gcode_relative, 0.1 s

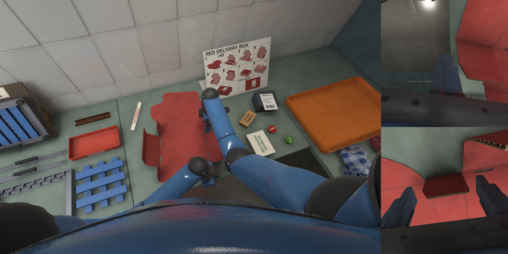R 574 -130 70, 0 0 -100, -100 1 0, 94. L 269 -125 70, -1 -34 -94, 100 -1 0, 0. Base. Head -5 61. Camera 97 -5 888, 49 -4 -87, -8 -100 0

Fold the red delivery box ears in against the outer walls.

T1 G91 G1 X-6.1 Y0.4 Z1.1 A0.2 B-0.2 C-0.2 S94.0
T2 G91 G1 X7.3 Y0.3 Z1.8 A-0.1 B-1.2 C0.5 S0.4
